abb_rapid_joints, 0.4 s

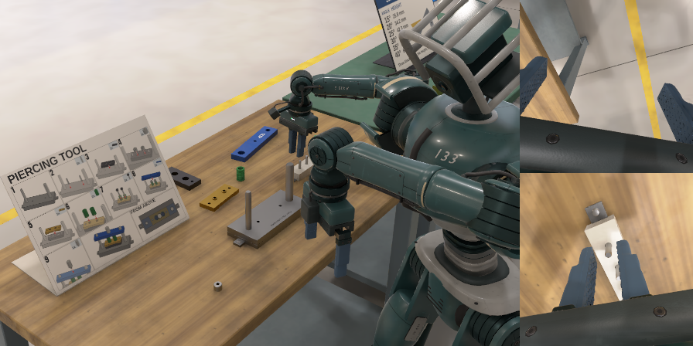R joints 108 135 -106 109 -100 89 -44, 134 -597 88, 6 3 -100, 35 -94 0, 22. L joints 127 34 -107 107 -60 86 -113, 400 116 300, 0 0 -100, 0 100 0, 110. Torso joints 466. Base. Camera 874 1005 1052, -31 -80 -51, -93 36 0
T_ROB_R: MoveAbsJ [108.0,135.0,-105.7,109.3,-100.1,89.2,-44.4], vmax, fine, tool0;
T_ROB_R: g_MoveTo 21.7;
T_ROB_L: MoveAbsJ [126.7,34.0,-106.9,106.7,-60.0,86.5,-112.6], vmax, fine, tool0;
T_ROB_L: g_MoveTo 110.0;
Set_torso [465.5];
Set_base [0.0,0.0,0.0];

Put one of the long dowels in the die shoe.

T_ROB_R: MoveAbsJ [108.4,135.2,-107.0,109.1,-101.0,88.3,-44.7], vmax, fine, tool0;
T_ROB_L: MoveAbsJ [126.6,34.0,-107.0,106.8,-60.2,86.3,-112.6], vmax, fine, tool0;
Set_torso [466.5];
